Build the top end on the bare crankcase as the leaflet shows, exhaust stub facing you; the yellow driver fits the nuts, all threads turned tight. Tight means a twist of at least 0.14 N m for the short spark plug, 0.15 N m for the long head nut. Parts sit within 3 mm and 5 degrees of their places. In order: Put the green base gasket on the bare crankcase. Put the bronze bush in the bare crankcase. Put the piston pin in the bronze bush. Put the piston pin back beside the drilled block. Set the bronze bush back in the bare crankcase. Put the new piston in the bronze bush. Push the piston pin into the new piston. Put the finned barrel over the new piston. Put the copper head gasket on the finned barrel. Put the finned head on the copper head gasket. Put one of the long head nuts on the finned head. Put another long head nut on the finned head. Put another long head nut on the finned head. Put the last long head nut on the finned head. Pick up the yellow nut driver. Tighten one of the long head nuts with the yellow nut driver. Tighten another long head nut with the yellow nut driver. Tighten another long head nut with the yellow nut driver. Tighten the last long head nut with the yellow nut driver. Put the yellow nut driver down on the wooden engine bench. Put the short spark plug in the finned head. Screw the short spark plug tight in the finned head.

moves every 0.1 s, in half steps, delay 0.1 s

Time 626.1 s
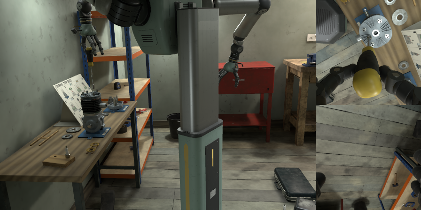C516 R609600706478597513404481482117t500432645i523567647m500567647r477567647e635484637 L411535641500600500412500547024t500521644i523422645m500479646r477422645e404442569

L505498505500388498500e502506511
L505498505500386500500e506500512
L505500505500386500500e506502512
L505498505500388498500e508498512
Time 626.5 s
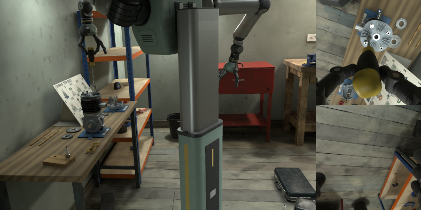C516 R609600706478597513404481482117t500432645i523567647m500567647r477567647e635484637 L412535643500600500407500464024t500521644i523422645m500479646r477422645e405443571

L505498505500388498500e504502511
L505498505500388500500e508498512
L505500505500388498500e505504513
L507498506500386498500e506498510
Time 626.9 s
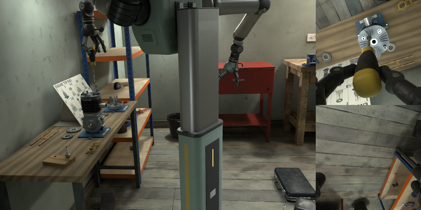C516 R609600706478597513404481482117t500432645i523567647m500567647r477567647e635484637 L413535645500600500465500406024t500521644i523422645m500479646r477422645e406443573

L507498506500390498500e504502511
L503498503500412500500e500510510
L502498500500436500500
L502498498502464500500
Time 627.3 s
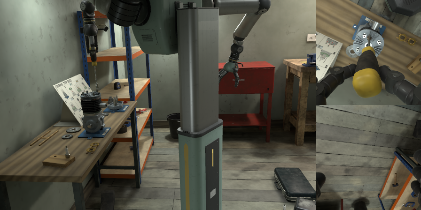C516 R610600706478597513404481482117t500432645i523567647m500567647r477567647e635484637 L414535647500600500536500407024t500521644i523422645m500479646r477422645e405444574

hold
hold
hold
L496500507498500498500
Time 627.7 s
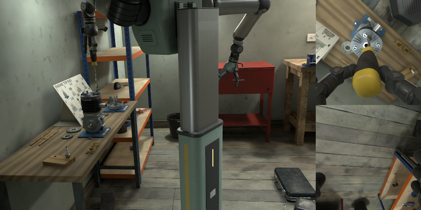C516 R609600706478597513404481482117t500432645i523567647m500567647r477567647e635484637 L415535647500600501546501411024t500521644i523422645m500479646r477422645e405445574

L490504516
L488508516498498498500
L491508512498498500500
hold
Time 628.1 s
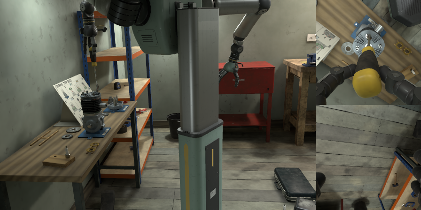C516 R610600706478597513404481482117t500432645i523567647m500567647r477567647e635484637 L413537650502600499547499412024t500521644i523422645m500479646r477422645e407447579

hold
hold
L501498496
hold
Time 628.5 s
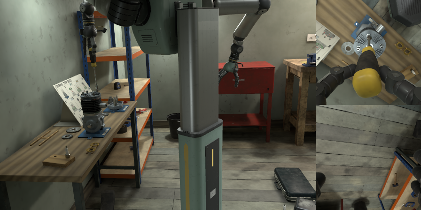C516 R610600706478597513404481482117t500432645i523567647m500567647r477567647e635484636 L413537651501600499547498412024t500521644i523422645m500479646r477422645e407447579

L498500498
hold
L499500496
L499500496
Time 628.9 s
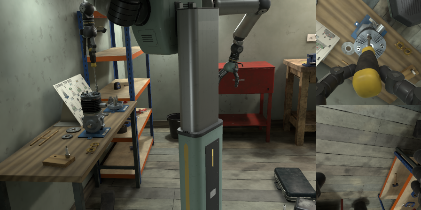C516 R609600706478597513404481482117t500432645i523567647m500567647r477567647e635484637 L412537651501600499547498412024t500521644i523422645m500479646r477422645e407447579

L499504496
L501506496
L501506496
L501498496
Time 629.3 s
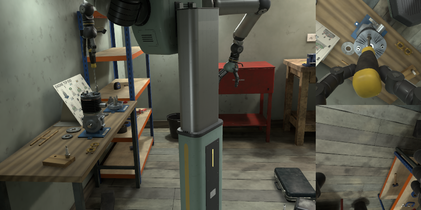C516 R610600706478597513404481482117t500432645i523567647m500567647r477567647e635484636 L412538651501600499547498412024t500521644i523422645m500479646r477422645e406448579

Lt500475490m500539479
hold
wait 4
L500500498500504500500
L500500498500510500500
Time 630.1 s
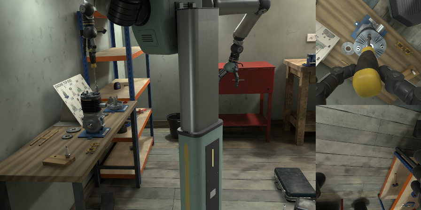C516 R609600706478597513404481482117t500432645i523567647m500567647r477567647e635484637 L412538651501600499546498411024t500521644i523422645m500479646r477422645e406447579

L501498496500516500500
L501498496500520500500
L501500496500522500500
L501500496500522500500
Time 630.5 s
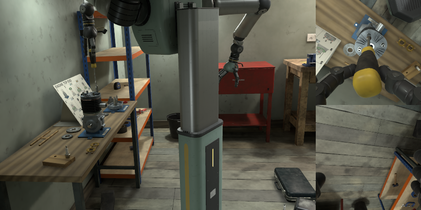C516 R609600706478597513404481482117t500432645i523567647m500567647r477567647e635484637 L412538651501600498535498406024t500521644i523422645m500479646r477422645e407447580

L503498497502522500500
L503498497502522500500
L501498496500524500500
L500500498500524500500
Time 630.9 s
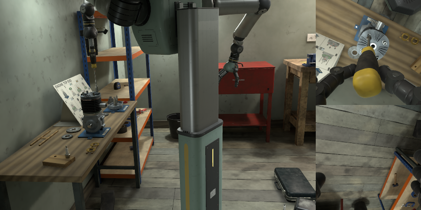C516 R609600706478597513404481482117t500432645i523567647m500567647r477567647e635484636 L413538651501600498518498402024t500521644i523422645m500479646r477422645e408446580

L502500498500522500500
L501498496500522500500
L501500496502518500500
L501500496502514498500
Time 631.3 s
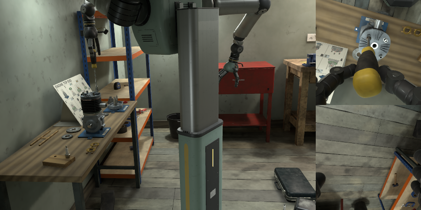C516 R610600706478597513404481482117t500432645i523567647m500567647r477567647e635484637 L413539651501600498501498400024t500521644i523422645m500479646r477422645e408445580

hold
L499498496500502500500
L500498498
hold
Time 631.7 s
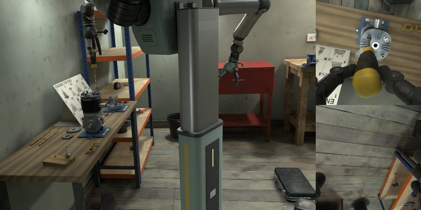C516 R609600706478597513404481482117t500432645i523567647m500567647r477567647e635484637 L413539651501600498497498400024t500521644i523422645m500479646r477422645e408445580

hold
L501500496500502500500
L501502496500504500500
L501504496502506500500
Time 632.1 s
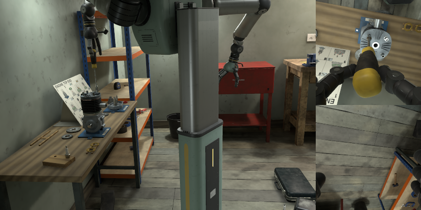C516 R609600706478597513404481482117t500432645i523567647m500567647r477567647e635484637 L413539651501600498496498400024t500521644i523422645m500479646r477422645e408445580

L501506496502508500500
L501506496500510500500
L501504496500510500500
L500504498500508500500
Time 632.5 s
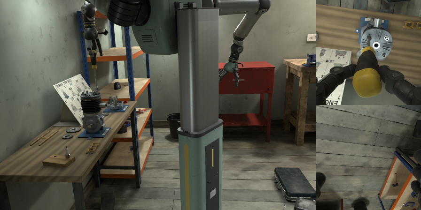C516 R609600706478597513404481482117t500432645i523567647m500567647r477567647e635484637 L413540651501600498489498401024t500521644i523422645m500479646r477422645e408446580

hold
L501500496502502500500
hold
hold
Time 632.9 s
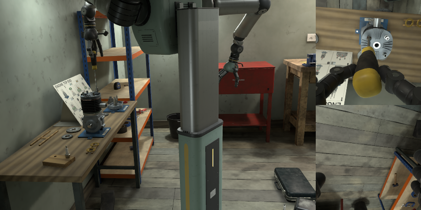C516 R610600706478597513404481482117t500432645i523567647m500567647r477567647e635484637 L413541651500600498486498401024t500521644i523422645m500479646r477422645e408446580

L501500496500500498500
hold
L498498498500504500500
L499498496502522500500
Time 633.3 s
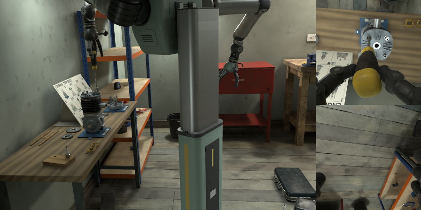C516 R609600706478597513404481482117t500432645i523567647m500567647r477567647e635484637 L413541651501600498486498401024t500521644i523422645m500479646r477422645e408446580

L502498492504546501500
L502498490504576499500e507480489
L501498488504598499500e510474490
L500498490504608499500e515474495
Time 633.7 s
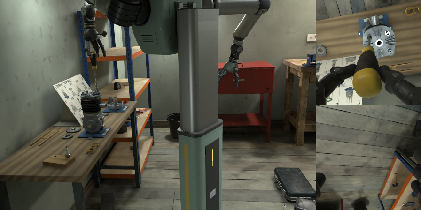C516 R609600706478597513404481482117t500432645i523567647m500567647r477567647e635484636 L413541650501600500446500416024t500521644i523422645m500479646r477422645e409442578

L501498494502612500500e522474503
L502498498502612500500
L502498498500612500500
L501498496500612500500e515490507
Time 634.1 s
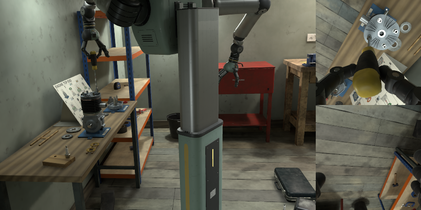C516 R610600706478597513404481482117t500432645i523567647m500567647r477567647e635484637 L413541650502600500401502485024t500521644i523422645m500479646r477422645e414437579

L501498496500612500500e503502505
L499498494500612500500e499504504
L499498496500612500500e503500505
L501498496500612500500e503500505
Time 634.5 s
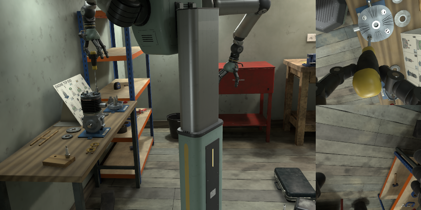C516 R609600706478597513404481482117t500432645i523567647m500567647r477567647e635484636 L413541649501600499423502564024t500521644i523422645m500479646r477422645e414437579

L503498497500614500500e501504504
L501498496500612500500
L499498496500612500500e503498503
L501498496500612502500e498504502
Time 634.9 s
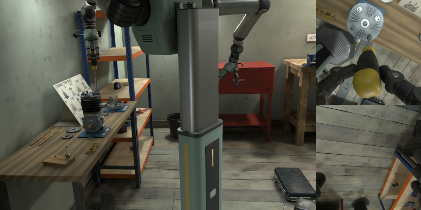C516 R609600706478597513404481482117t500432645i523567647m500567647r477567647e635484636 L413541649500600498497502600024t500521644i523422645m500479646r477422645e415436579

L499498496502612500500e500502502
L499498496500612500500e502498500
L501498496500614502500e502500502
L501498496500614502500e502498502
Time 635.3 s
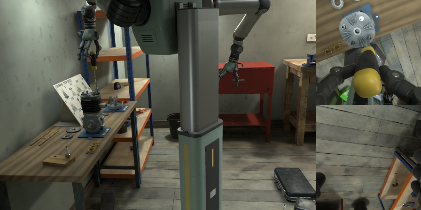C516 R609600706478597513404481482117t500432645i523567647m500567647r477567647e635484636 L413541649499600499573501568024t500521644i523422645m500479646r477422645e415436579

L501498496500612500500e498500500
L500498498500612500500
L500498498500610500500
L499498496502592502500
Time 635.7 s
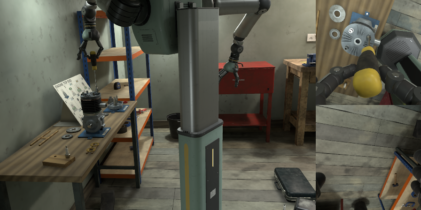C516 R609600706478597513404481482117t500432645i523567647m500567647r477567647e635484637 L413541650499600500600501490024t500521644i523422645m500479646r477422645e416434579

L501498496502566500500
L501498496500538500500
hold
hold
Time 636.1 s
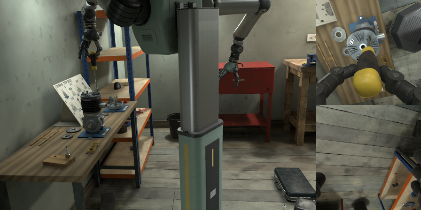C516 R610600706478597513404481482117t500432645i523567647m500567647r477567647e635484637 L413541650499600501587501450024t500521644i523422645m500479646r477422645e418432579

Lt500480492m500532485
L501498496500500498500t500492498m500513496
Lt500501500m500500501
L499500496500498500500m500499500
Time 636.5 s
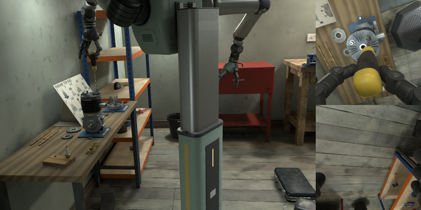C516 R609600706478597513404481482117t500432645i523567647m500567647r477567647e635484637 L413541650500600501587500450026t500522645i523422645m500478647r477422645e418432579

L499500496500494500500t500501500
L500500498500490500500m500500499
L500500498500478500500t500503500i500497499m500498500r500497499
L501500496500466500500t500508500i500491496m500494500r500491495
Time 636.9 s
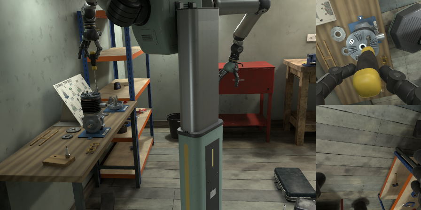C516 R610600706478597513404481482117t500432645i523567647m500567647r477567647e635484637 L413541650500600500591500458030t500524645i523422644m500476646r477421645e417433579

L501498496500444500500t500509500i500484491m500492500r500486492
L499498496500424498500i500484490m500495500r500486492
L499498496500406498500i500486490r500487491
L499498496500394500500t500501500i500491493r500489492
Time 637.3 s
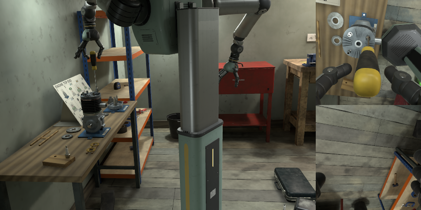C516 R609600706478597513404481482117t500432645i523567647m500567647r477567647e635484637 L413541650500600500599500512044t500532645i523405635m500470646r477406636e413437578

L501498496500388500500i500494495
L501498496500386498500i500496497r500495496
L501500496500386498500
L501500496500386500500
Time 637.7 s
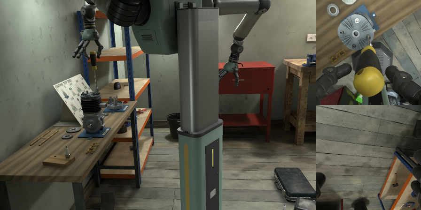C516 R610600706478597513404481482117t500432645i523567647m500567647r477567647e635484637 L413541650500600500556500583044t500532645i523398629m500470646r477398630e408443578

L501498496500386500500
L501498496500386500500e487522501
L501500496500386498500e495512503
L500498498500386500500e500504502
